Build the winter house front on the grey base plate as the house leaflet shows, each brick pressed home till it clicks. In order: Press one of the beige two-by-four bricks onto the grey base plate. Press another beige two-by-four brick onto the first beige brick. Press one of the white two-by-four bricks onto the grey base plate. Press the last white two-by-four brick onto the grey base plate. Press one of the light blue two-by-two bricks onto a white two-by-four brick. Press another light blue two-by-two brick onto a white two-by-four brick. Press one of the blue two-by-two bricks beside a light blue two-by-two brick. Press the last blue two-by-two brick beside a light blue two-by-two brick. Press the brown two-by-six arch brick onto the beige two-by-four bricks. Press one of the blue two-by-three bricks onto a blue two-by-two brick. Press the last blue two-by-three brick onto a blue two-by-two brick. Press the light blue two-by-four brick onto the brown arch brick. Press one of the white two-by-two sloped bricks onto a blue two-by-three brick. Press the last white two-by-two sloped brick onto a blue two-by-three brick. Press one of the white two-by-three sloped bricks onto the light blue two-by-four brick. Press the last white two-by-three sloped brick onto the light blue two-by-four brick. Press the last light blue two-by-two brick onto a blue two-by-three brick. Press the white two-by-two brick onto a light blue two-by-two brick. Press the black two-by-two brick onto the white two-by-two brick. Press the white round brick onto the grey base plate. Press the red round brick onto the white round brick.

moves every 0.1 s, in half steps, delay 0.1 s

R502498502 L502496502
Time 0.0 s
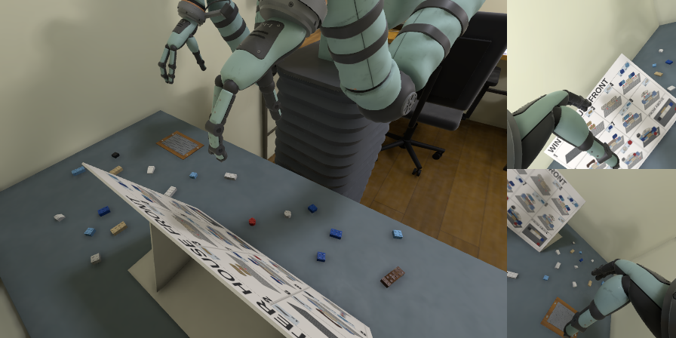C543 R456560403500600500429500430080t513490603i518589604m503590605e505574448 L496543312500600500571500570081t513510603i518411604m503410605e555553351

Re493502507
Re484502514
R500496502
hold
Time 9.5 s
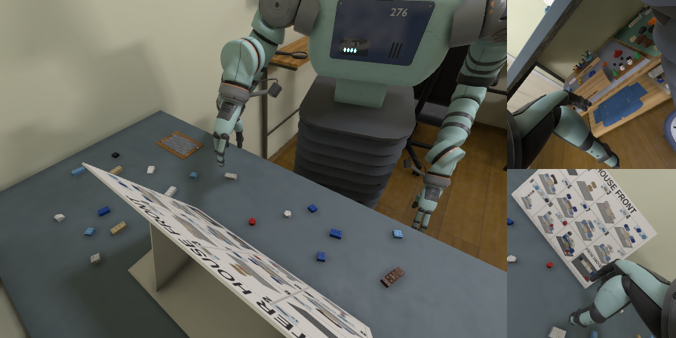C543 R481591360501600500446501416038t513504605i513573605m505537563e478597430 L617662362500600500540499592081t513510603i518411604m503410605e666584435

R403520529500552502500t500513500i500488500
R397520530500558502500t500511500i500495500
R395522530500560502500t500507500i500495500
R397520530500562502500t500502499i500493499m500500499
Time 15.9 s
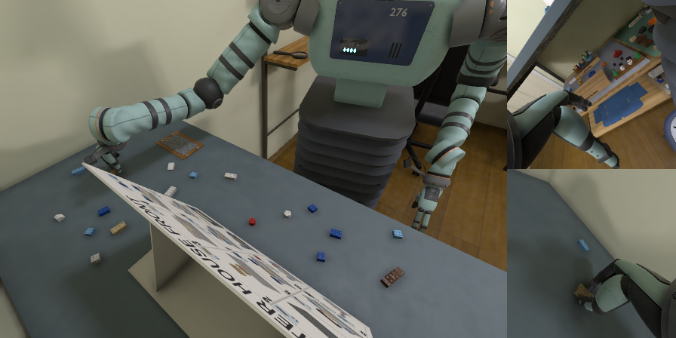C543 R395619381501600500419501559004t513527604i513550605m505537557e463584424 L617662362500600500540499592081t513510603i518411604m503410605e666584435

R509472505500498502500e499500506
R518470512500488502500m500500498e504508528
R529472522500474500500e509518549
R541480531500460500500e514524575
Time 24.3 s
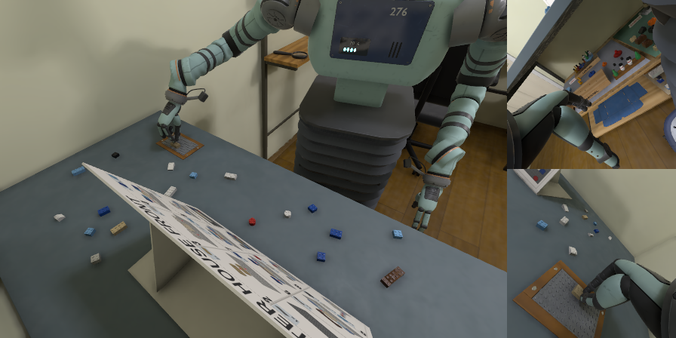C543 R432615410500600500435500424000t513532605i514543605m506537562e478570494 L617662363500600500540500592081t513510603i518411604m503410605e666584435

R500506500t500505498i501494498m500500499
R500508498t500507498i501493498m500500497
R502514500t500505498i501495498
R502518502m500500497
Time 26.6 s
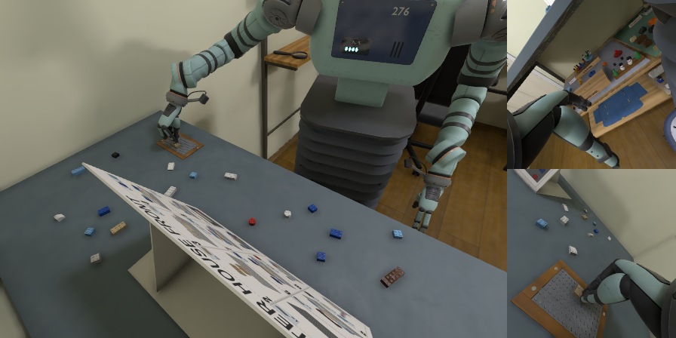C543 R432616409499600499435498424000t512533606i514540604m505537557e479572493 L618662363500600500540500592081t513510603i518411604m503410605e666584435

Rm500500501
R502526502t501505499i500501500m500500498
R502514502t502507498i501497499m500500499
R502502502t502508497i501495498
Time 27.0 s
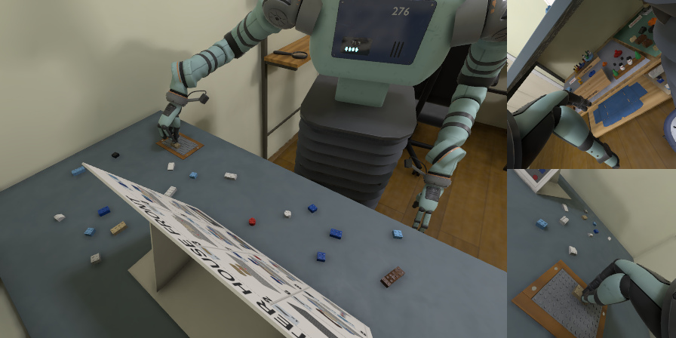C543 R432616410499600499435498424000t511534606i514542605m505537559e479571494 L618662363500600500540500592081t513510603i518411604m503410605e666584435

R502490500t502509497
R499480490502498500500m500500499
R497472478502494502500t502509497i501493497
R495478460503484504500m500500498
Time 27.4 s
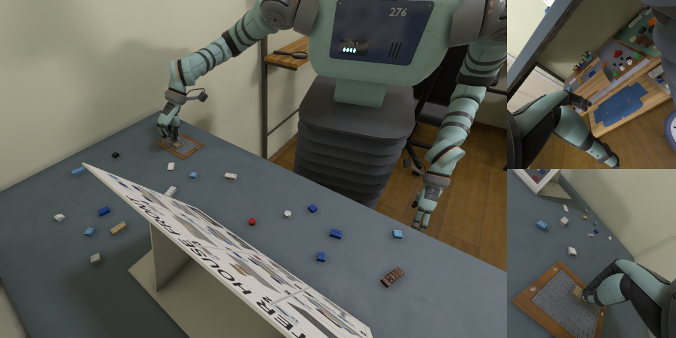C543 R432614409500600500436500423000t512535605i514543605m505537558e477570494 L617662363500600500540500592081t513510603i518411604m503410605e666584435

R490486441503474504500i501493498e454498460
R484494424503464506500t501503499i500498500m500501500
R480496412503454508500t501492500i499508501m500500504
R481496404503448510500t501486500i499514500m500500505
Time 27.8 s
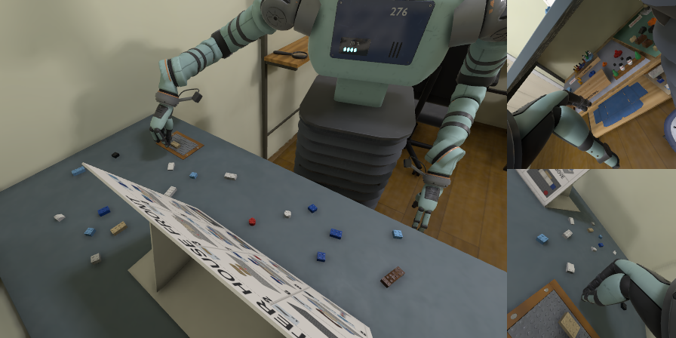C543 R429611397497600502451500413000t511535605i514544606m505537557e467568485 L617662363500600500540500592081t513510603i518411604m503410605e666584435

R480494400504442512500t501486499i498516500m500500505e442496413
R481494402502438512500i499511499e453504407
R481496402500438512500t500495500e463508402
R481496402500438512500e471514393
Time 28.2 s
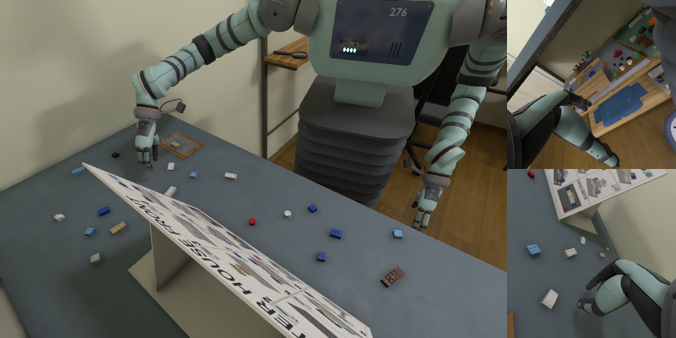C543 R425611376488599501492500400012t512522604i513557606m505537562e455567466 L617662363500600500540499592081t513510603i518411604m503410605e666584435

R481496402497438510500
R481494404495440511500
R481494408495444511500
R483496418495452509500
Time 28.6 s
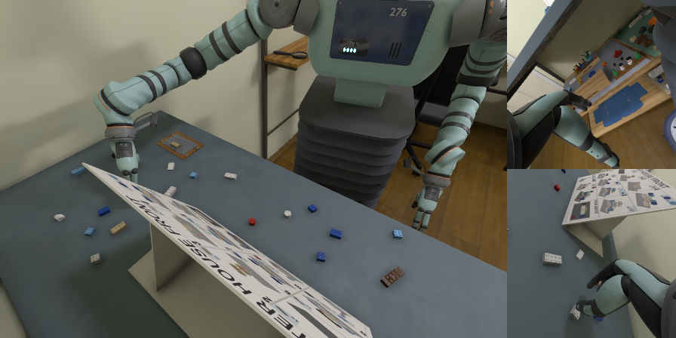C543 R420611354482598492538500408015t512520605i512559606m505537562e450569441 L617662363500600500540499592081t513510603i518411604m503410605e666584435

R486496427495462509500
R488496441497470506500
R492498453497478505500
R494504469499488504500
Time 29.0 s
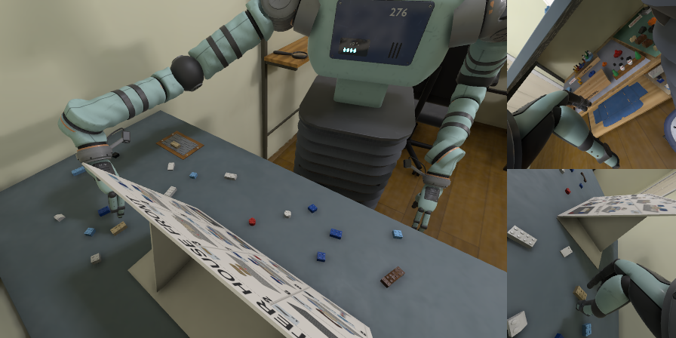C543 R417611337481597483565500424015t512520605i512559606m505537562e452566417 L617662362500600500540499592081t513510603i518411604m503410605e666584435

R498508482501494504500
R499504492
hold
hold
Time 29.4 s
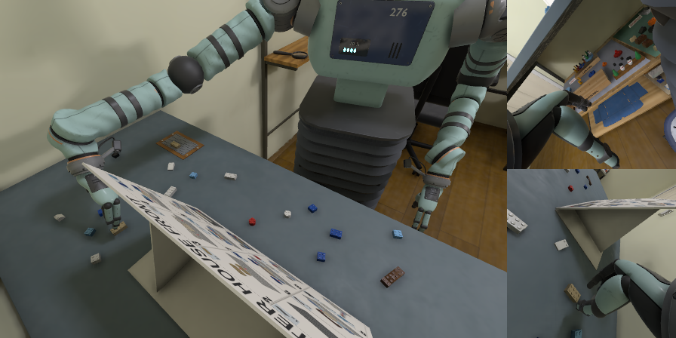C543 R416612331480596481570500429015t512520605i512559606m505537562e454563408 L617662362500600500540499592081t513510603i518411604m503410605e666584435

R502498502
hold
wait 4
R505494503
hold
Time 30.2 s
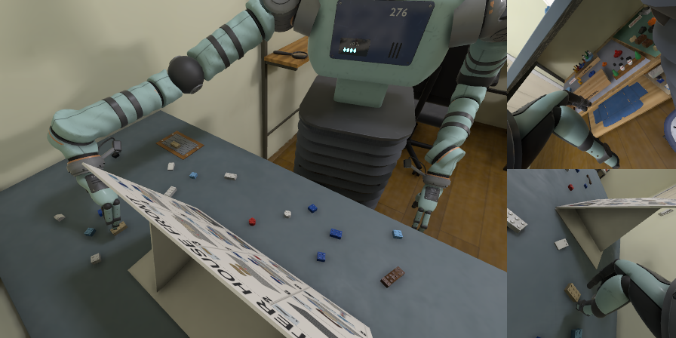C543 R416612331480596481570501428015t512520605i512559606m505537562e454563408 L617662362500600500540499592081t513510603i518411604m503410605e666584435

R502496502
hold
hold
R507510505498498500500
R511522507498496500500
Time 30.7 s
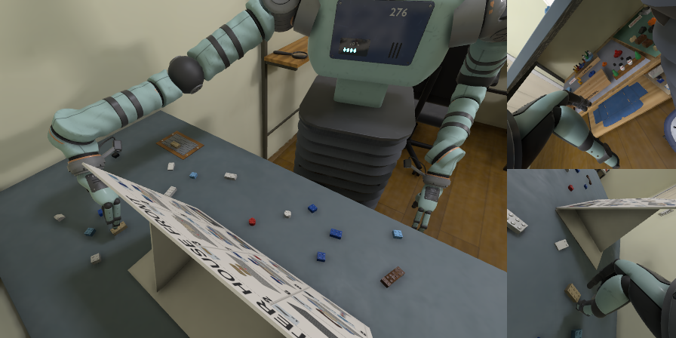C543 R416612331480596481570501428015t512520605i512559606m505537562e454563408 L617662362500600500540499592081t513510603i518411604m503410605e666584435

R508524503
R502518500
R500512498
R500508498
